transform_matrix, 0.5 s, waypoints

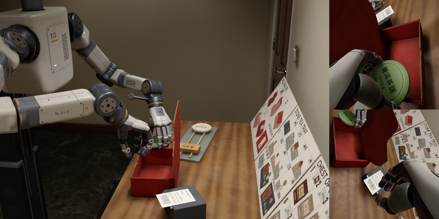R 447 -256 275, 0 0 -100, 57 82 0, 16, tips 15 31 124, 21 62 125, 4 62 125, -12 63 122, -28 65 109. L 436 134 126, -9 -5 -99, -56 83 0, 92, tips 16 7 124, 21 -100 125, 4 -99 125, -13 -95 121, -28 -95 107. Base. Camera 721 -1237 786, -17 92 -35, 99 17 -2
right matrix: -0.821 0.571 0.000 0.447 0.571 0.821 -0.005 -0.256 -0.003 -0.004 -1.000 0.275; gripper: 0.016; thumb: 0.015 0.031 0.124; index: 0.021 0.062 0.125; middle: 0.004 0.062 0.125; ring: -0.012 0.063 0.122; little: -0.028 0.065 0.109
left matrix: -0.823 -0.561 -0.087 0.436 -0.558 0.828 -0.054 0.134 0.103 0.004 -0.995 0.126; gripper: 0.092; thumb: 0.016 0.007 0.124; index: 0.021 -0.100 0.125; middle: 0.004 -0.099 0.125; ring: -0.013 -0.095 0.121; little: -0.028 -0.095 0.107
base: 0.000 0.000 0.000

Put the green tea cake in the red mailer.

right matrix: -0.821 0.571 0.001 0.446 0.571 0.821 -0.003 -0.256 -0.002 -0.002 -1.000 0.276; index: 0.021 0.063 0.125; ring: -0.013 0.063 0.122; little: -0.028 0.064 0.109
left matrix: -0.935 -0.342 -0.093 0.447 -0.340 0.940 -0.035 0.041 0.100 -0.001 -0.995 0.126; gripper: 0.076; thumb: 0.017 -0.015 0.127; index: 0.020 -0.082 0.127; middle: 0.005 -0.095 0.125; ring: -0.013 -0.094 0.121; little: -0.028 -0.096 0.106
